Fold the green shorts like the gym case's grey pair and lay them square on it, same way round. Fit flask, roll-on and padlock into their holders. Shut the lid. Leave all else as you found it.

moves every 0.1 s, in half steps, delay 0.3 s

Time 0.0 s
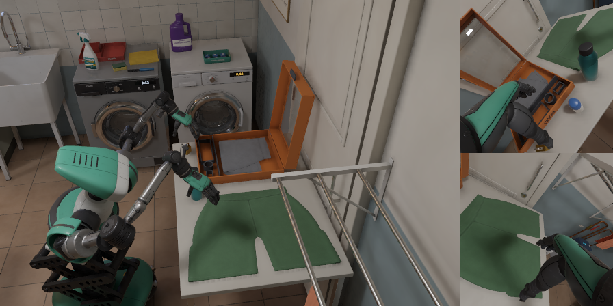C538 R467788551500600501598500479096t515488623i521606624m504606625r487607622l472604602e396775493 L438801674499600500402499521096t515512623i521394624m504394625r487393622l472396602e363816695

hold
R498494501 L498494501
R496480500e495484503 L496482500e510496502
R494466501499500498500e488468504 L494468501499500498500e513486502
R492452502e482452505 L494454501e506470503
R494448501e482448509 L494450501e505458502
R498440501e482442512 L497442499502500499500e508450502
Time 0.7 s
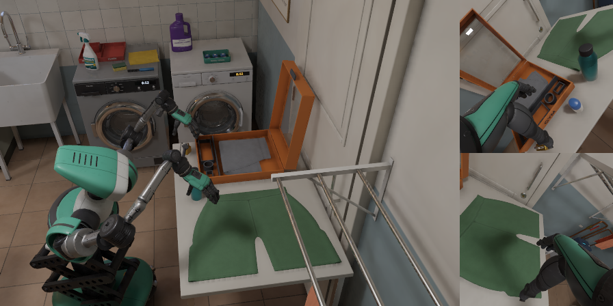C538 R466785551500600501598500479096t515488623i521606624m504606625r487607622l472604602e396775494 L437799674500600500402500521096t515512623i521394624m504394625r487393622l472396602e364816695

R500446500500500500500e483446511 L500446500e503448501
R502450499e482446509 L500450500e496448502
R500456500e483448507 L500454500e490448503
R500456500e483450507 L500456500e488448504
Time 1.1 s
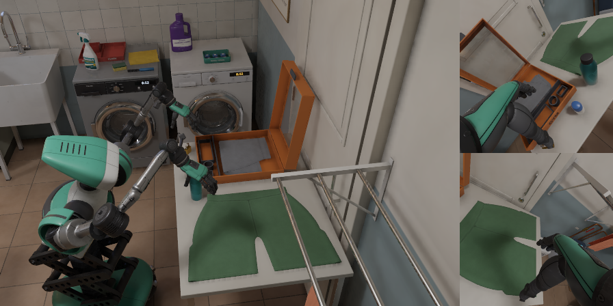C538 R465773552501600500598499479096t515488623i521606624m504606625r487607622l472604602e392763496 L436787674501600500402501521096t515512623i521394624m504394625r487393622l472396602e366808695

R499456498e484452508 L502454499e492450502
R502460499e486456508 L502458499e494454501
R502462499e488456507 L502460499e492456502
R502458499e486452508 L500458500e490452503
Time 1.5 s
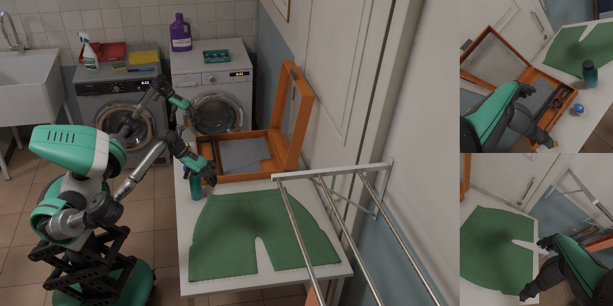C538 R465763552501600500598499479096t515488623i521606624m504606625r487607622l472604602e389752498 L436777674500600500402500521096t515512623i521394624m504394625r487393622l472396602e365796695

R500456500e487452509 L500456500e492450502
R500456500e488452511 L500454500e494450501
R504458498e488454511 L502456499e494450501
R504464498e490458510 L504462498e496454500
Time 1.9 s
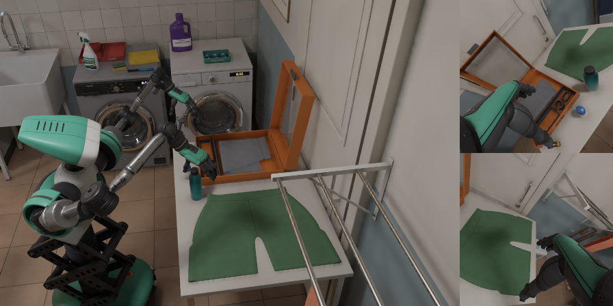C538 R466755552501600500598499479096t515488623i521606624m504606625r487607622l472604602e386742500 L437769674500600500402500521096t515512623i521394624m504394625r487393622l472396602e363786696

R504472498501500502500e493464508 L504470498e497462499
R504482500e495472503 L502480499499500503500e499474498
R503494501e498486501 L502492499e502490499
hold
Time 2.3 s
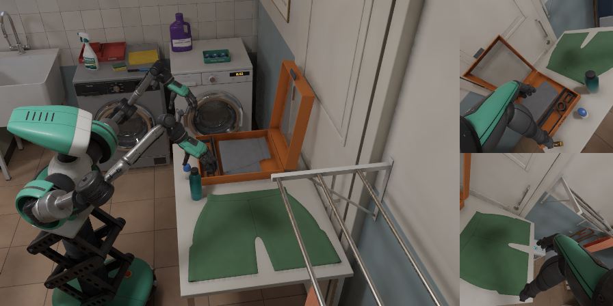C538 R466747551501600500598499479096t515488623i521606624m504606625r487607622l472604602e384733503 L437760674500600500402500521096t515512623i521394624m504394625r487393622l472396602e362776696

hold
R502494499
hold
hold
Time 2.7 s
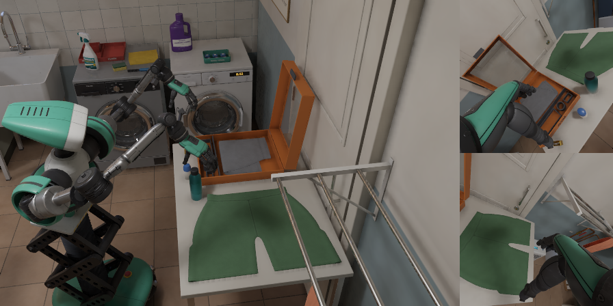C538 R466746552500600501598500479096t515488623i521606624m504606625r487607622l472604602e383729503 L437759674499600500402499521096t515512623i521394624m504394625r487393622l472396602e362773696

R496496502502500499500
R499498507509502500500
R502500512518502500500e497498490
R501502520527504499500e496500484
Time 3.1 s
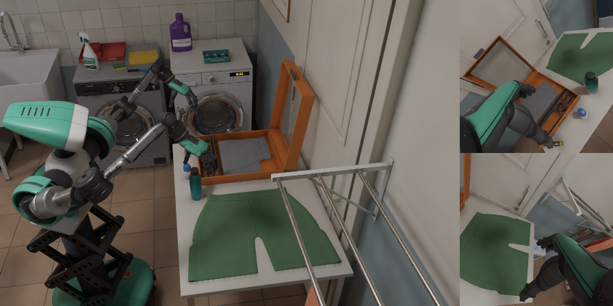C538 R467746551500600501598500479096t515488623i521606624m504606625r487607622l472604602e383729503 L438759674499600500402499521096t515512623i521394624m504394625r487393622l472396602e362773696

R498498526537506501500e490496478
R496496534549508503500e492500472
R494488540559512505500e491502466
R491484543568514509500e491506462
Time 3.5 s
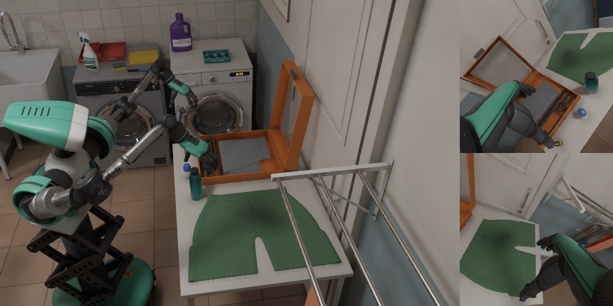C538 R467746555501599515597503477096t515488623i521606624m504606625r487607622l472604602e383729501 L438759674499600500402499521096t515512623i521394624m504394625r487393622l472396602e362773696

R488472545578518515500e487504459
R486460542587524522500e483504455
R486446533595528529500e481506451
R486434521604532537500e478510446
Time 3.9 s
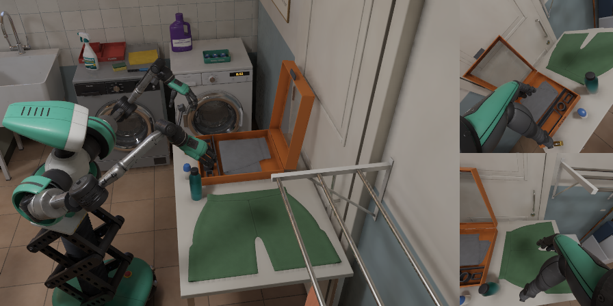C538 R465743566499583556594519473096t515488623i521606624m504606625r487607622l472604602e381730495 L438759674499600500402499521096t515512623i521394624m504394625r487393622l472396602e362773696

R491422505611534547500e475510445
R498412483614536557500e473512446
R506410456619536566500e470516444
R515420431624538574500e464518442
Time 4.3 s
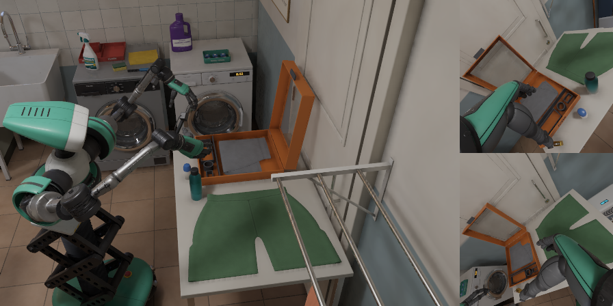C538 R463729574503527596580557482096t515488623i521606624m504606625r487607622l472604602e377731485 L438759674499600500402499521096t515512623i521394624m504394625r487393622l472396602e362773696

R525432403629538581500e463520443
R532454378631536584500e459522445
R538482359633534588500e456524447
R540512345633534588500
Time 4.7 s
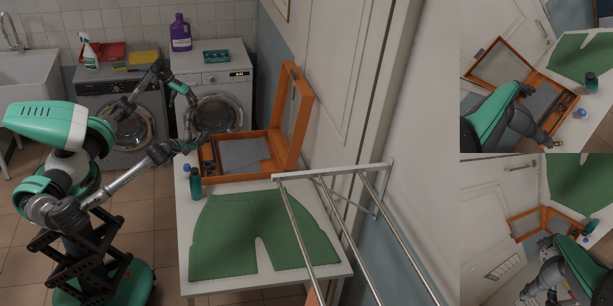C538 R466709563535453581543585530096t515488623i521606624m504606625r487607622l472604602e371734474 L438759674499600500402499521096t515512623i521394624m504394625r487393622l472396602e362773696

R536544333635536587500
R528580324637542583500
R517614316638550580500
R502642313633556574500e452534462
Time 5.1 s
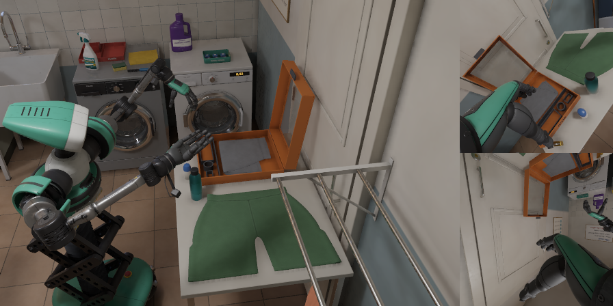C538 R476707530584447510515541590096t515488623i521606624m504606625r487607622l472604602e362738463 L438759674499600500402499521096t515512623i521394624m504394625r487393622l472396602e362773696

R482660322624562570500e450532466
R459666343613564562500e453530471
R440664371603564556500
R425654395592564553500
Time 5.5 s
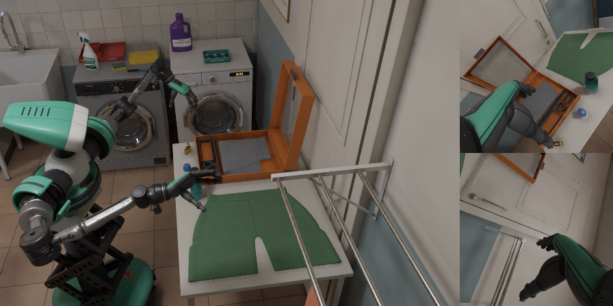C538 R479735489588519456548465581096t515488623i521606624m504606625r487607622l472604602e352745454 L438758674499600500402499521096t515512623i521394624m504394625r487393622l472396602e362773696

R416640420580562548500
R414624442568558543500
R419604459557552538500e470512491 Le498500501
R427582473546544535500
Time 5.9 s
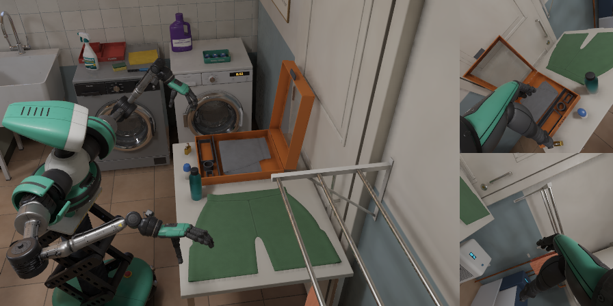C538 R464771464547580463588456517096t515488623i521606624m504606625r487607622l472604602e342752448 L438758674499600500402499521096t515512623i521394624m504394625r487393622l472396602e362773696

R436562482536536529500
R450546491527528522500
R465530494517520516500
R480516497509510509500
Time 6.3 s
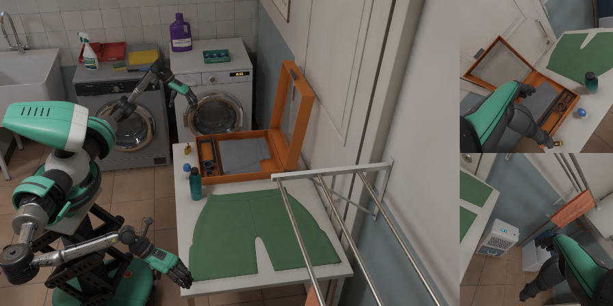C538 R446793457514598488594483471096t515488623i521606624m504606625r487607622l472604602e335756446 L438759674499600500402499521096t515512623i521394624m504394625r487393622l472396602e362773696

hold
R498500501
hold
hold
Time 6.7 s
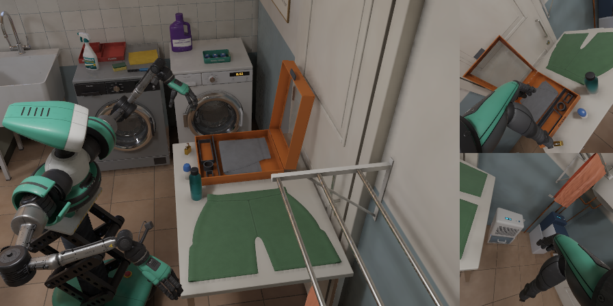C538 R439799456504600499591496459096t515488623i521606624m504606625r487607622l472604602e333758445 L438758674499600500402499521096t515512623i521394624m504394625r487393622l472396602e362773696

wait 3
L501502502
L504506500496498500500
L506512499492496502500e505514497
L509516500488496504500e507518496
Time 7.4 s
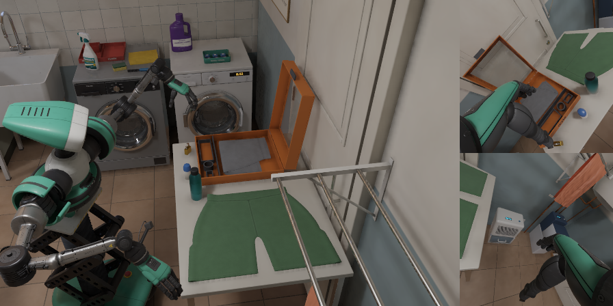C538 R439799456503600498591496459096t515488623i521606624m504606625r487607622l472604602e333758445 L438758674499600500402499521096t515512623i521394624m504394625r487393622l472396602e362773696

L512520498486496503500e509518495
L517524493484494504500e511520494
L519528490482494505500e510526493
L524532485479494507500e513526491
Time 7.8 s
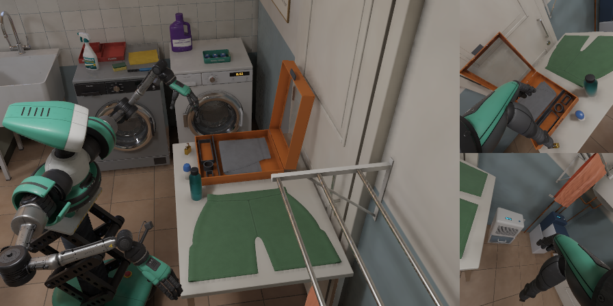C538 R439799456504600498591496459096t515488623i521606624m504606625r487607622l472604602e333758445 L439761673498600494402499519096t515512623i521394624m504394625r487393622l472396602e363775696

L529534478476494506500e518530488
L533536469474496507500e524532485
L536536458473498510500e531532481
L540536447473498510500e533532478
